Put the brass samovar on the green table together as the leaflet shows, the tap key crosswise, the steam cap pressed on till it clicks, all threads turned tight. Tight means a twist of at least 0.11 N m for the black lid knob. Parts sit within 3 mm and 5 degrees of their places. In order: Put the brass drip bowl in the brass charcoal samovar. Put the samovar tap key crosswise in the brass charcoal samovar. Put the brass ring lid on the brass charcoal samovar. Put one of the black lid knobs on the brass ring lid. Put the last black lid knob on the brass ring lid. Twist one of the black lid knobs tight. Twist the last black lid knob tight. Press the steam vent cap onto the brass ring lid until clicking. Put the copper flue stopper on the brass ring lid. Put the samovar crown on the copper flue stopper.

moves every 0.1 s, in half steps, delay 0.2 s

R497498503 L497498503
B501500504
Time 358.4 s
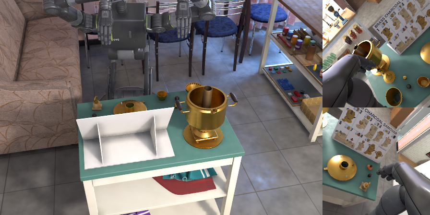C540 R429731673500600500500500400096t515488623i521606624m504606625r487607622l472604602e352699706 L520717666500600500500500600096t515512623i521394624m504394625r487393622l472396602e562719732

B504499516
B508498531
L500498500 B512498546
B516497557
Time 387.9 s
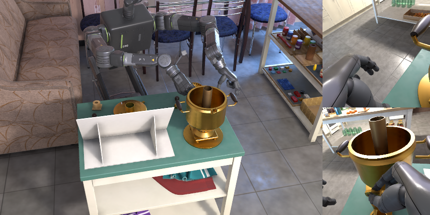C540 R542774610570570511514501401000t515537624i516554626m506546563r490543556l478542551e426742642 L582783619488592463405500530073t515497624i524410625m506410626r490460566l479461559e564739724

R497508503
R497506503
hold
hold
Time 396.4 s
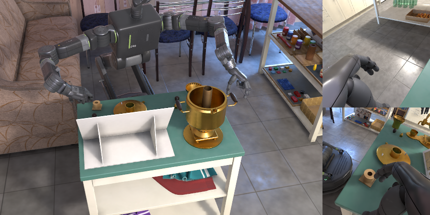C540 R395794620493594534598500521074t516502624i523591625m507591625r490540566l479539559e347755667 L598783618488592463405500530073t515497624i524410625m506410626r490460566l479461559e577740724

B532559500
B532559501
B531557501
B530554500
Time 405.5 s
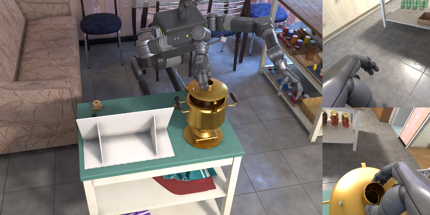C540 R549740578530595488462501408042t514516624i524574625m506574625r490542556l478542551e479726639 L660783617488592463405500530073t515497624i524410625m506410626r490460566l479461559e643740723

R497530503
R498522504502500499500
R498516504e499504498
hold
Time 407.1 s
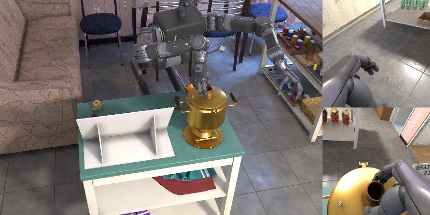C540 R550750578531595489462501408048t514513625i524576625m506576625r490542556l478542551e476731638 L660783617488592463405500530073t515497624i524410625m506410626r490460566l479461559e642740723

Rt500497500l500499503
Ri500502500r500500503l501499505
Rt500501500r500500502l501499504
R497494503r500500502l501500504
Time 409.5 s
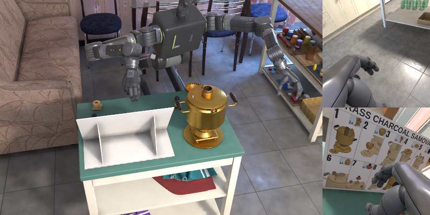C540 R468770596514599497480500402042t515518624i524576625m506575625r490540566l479539559e407751672 L660783617488592463405500530073t515497624i524410625m506410626r490460566l479461559e642740722

R398536526501494507500
R399536525501492507500
R397538525501492507500
R397538525501492507500e485516564
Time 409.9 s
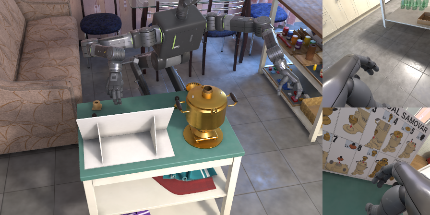C540 R444779602509600499486500401042t515518624i524576625m506575625r490540566l479539559e399755689 L660783617488592463405500530073t515497624i524410625m506410626r490460566l479461559e642740722

R397540525501492507500
R401544524501494507500
R421548520501494507500
R447546514499496506500
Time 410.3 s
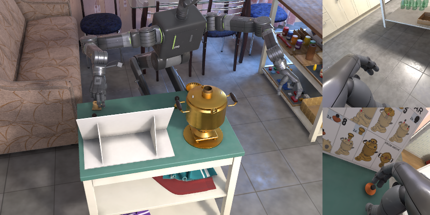C540 R422788607504600500492500400042t515518624i524576625m506575625r490540566l479539559e395759703 L660783617488592463405500530073t515497624i524410625m506410626r490460566l479461559e642740722

R475530507
hold
hold
hold
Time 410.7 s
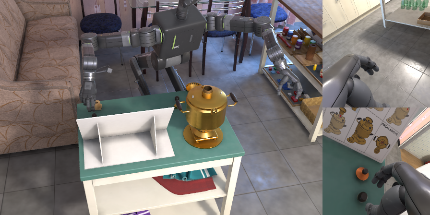C540 R409797610500600500495500400042t515518624i524576625m506575625r490540566l479539559e394759710 L660783617488592463405500530073t515497624i524410625m506410626r490460566l479461559e642740722

hold
hold
R503494503
hold
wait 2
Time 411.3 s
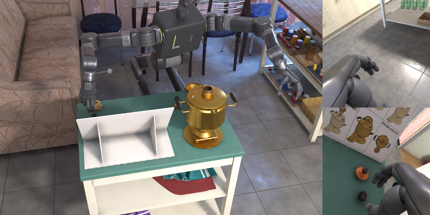C540 R409797610500600500495500400042t515518624i524576625m506575625r490540566l479539559e394759710 L660783617488592463405500530073t515497624i524410625m506410626r490460566l479461559e642740722

R501518502e500506500
R502538499500498500500e500506500
R500550500e500504500
R501550502t500504500i500498500m500498500e500502503
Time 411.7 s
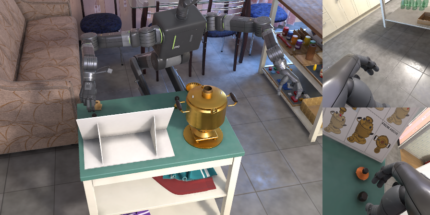C540 R409798610500600500495500400042t515518624i524576625m506575625r490540566l479539559e394760710 L660783617488592463405500530073t515497624i524410625m506410626r490460566l479461559e642740722

R501540502t500506500i500496500m500496500e500502503
R501530502i500496500m500496500e500502500
R501514502t500504500i500496500m500496500e500500500
Rt500504500i500496500m500496500e500500500
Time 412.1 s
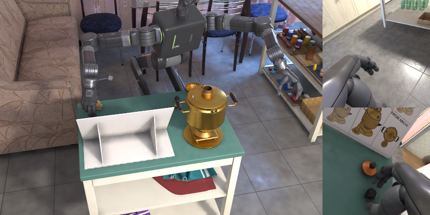C540 R409809609500600500496500400037t515522624i524574625m506573625r490540566l479539559e394760711 L660783617488592463405500530073t515497624i524410625m506410626r490460566l479461559e642740722

Ri500496500m500496500
Rt500504500i500496500m500496500
Rt500504500i500496500m500496500
Rt500504500i500496500m500496500
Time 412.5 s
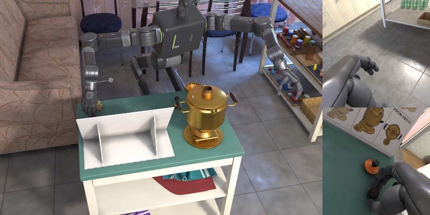C540 R409811609500600500496500400026t515526624i524568625m506568625r490540566l479539559e394760711 L660783617488592463405500530073t515497624i524410625m506410626r490460566l479461559e642740722

Rt500499500i500496500m500501500
Ri500498500m500501500
Rt501508498i499498499m500496499r500500499l500500499
Rt501515496i499495498m500493498r500500497l501500497
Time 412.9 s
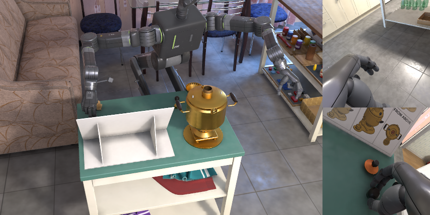C540 R409811609500600500496500400021t515528625i524564625m506565625r490540566l479539559e394760711 L660783617488592463405500530073t515497624i524410625m506410626r490460566l479461559e642740722

Rt501510498i499497499m500495499
Rt501510498i499495499m499495498r500500497l501501497
R501492502t501512496i499494498m499493497r500500497l501500497
R507472502t501513496r500500497l500500498
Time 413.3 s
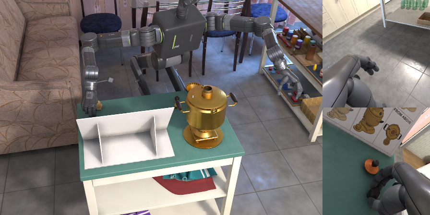C540 R409811609500600500496500400019t515530624i524564625m507565625r490540564l479539557e394760711 L660783617488592463405500530073t515497624i524410625m506410626r490460566l479461559e642740722

R517448502t501513496i499493498m500493497r500500497l500500498
R544434500500498500500m500493498r500501497l500500498
R573432498500496500500e503498469
R593438497500496500500t501514496i499493498r500501498l500501498
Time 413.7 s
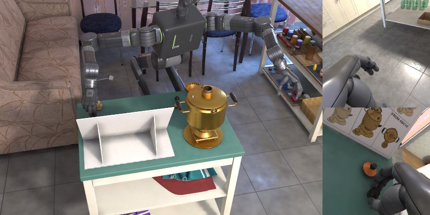C540 R411806609500600500495500400018t515531624i524563625m506564625r490540560l479539554e394760710 L660783617488592463405500530073t515497624i524410625m506410626r490460566l479461559e642740722

R597444496500496500500t501516496i499492498m500491497
R598448497500494500500t501518494i498491497m500490496r500501498
R600450496t501519494l500501499
R600450496500496500500r499501499
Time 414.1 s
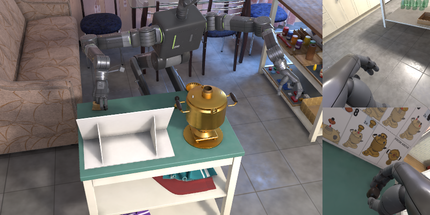C540 R428794608500600500498500400018t515531624i524563625m506564625r490541557l479540552e395758703 L660783617488592463405500530073t515497624i524410625m506410626r490460566l479461559e642740722

R601450498500496500500r499502499l500501500
R601450498500494500500
R601450498500494500500
R601448495500494500500
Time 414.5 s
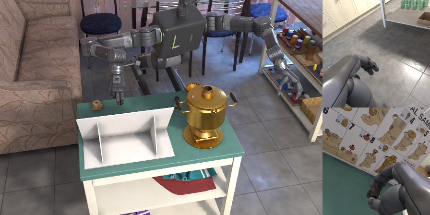C540 R449784607500600500501500400017t514531624i523563625m506564625r490542556l478541551e398755690 L660783617488592463405500530073t515497624i524410625m506410626r490460566l479461559e642740722

R600450496
R600450496500496500500
R598450497500494500500
R601450498e567464424 Le499500498
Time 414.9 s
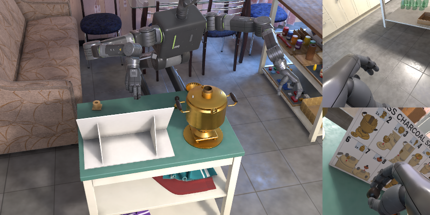C540 R470774606500600500505500400017t514531624i523563625m506564625r490543556l478542551e407751673 L660783617488592463405500530073t515497624i524410625m506410626r490460566l479461559e642740722

R604450498500496500500e570458430
R603448496499496498500
R601450498499494498500
R601448498
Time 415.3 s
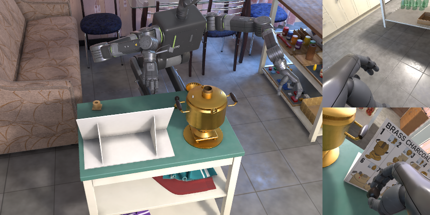C540 R491764604500600500508500400017t514531624i523563625m506564625r490543556l478542551e420744657 L660783617488592463405500530073t515497624i524410625m506410626r490460566l479461559e642740722

R600450499500496500500
R598452497500494500500
R600452496
R600452493498496501500e596460476
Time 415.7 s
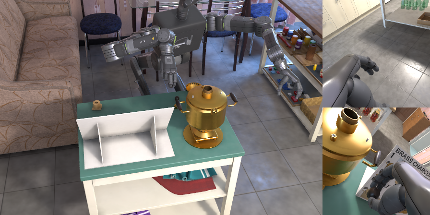C540 R510755603500600500511500401017t514531624i523563625m506564625r490543556l478542551e438736646 L660783617488592463405500530073t515497624i524410625m506410626r490460566l479461559e642740722

R599452492497496500500e601458485
R598456485499494498500e601464490
R601464475499494498500e603468496
R598472462499496498500e607476501
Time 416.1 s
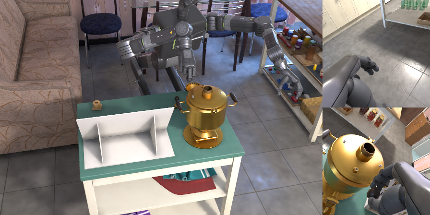C540 R533744601499600500515500401017t514531624i523563625m506564625r490543556l478542551e458728641 L660782617488592463405500530073t515497624i524410625m506410626r490460566l479461559e642739722

R592480451499496498500
R584494439499496498500
R578504434497496500500
R555522450497496500500
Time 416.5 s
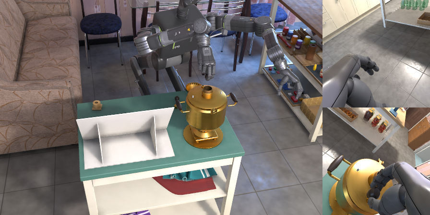C540 R554739594500600501519501402017t514531624i523563625m506564625r490543556l478542551e480722641 L660783617488592463405500530073t515497624i524410625m506410626r490460566l479461559e642740722

R530532470
R509524485
hold
hold
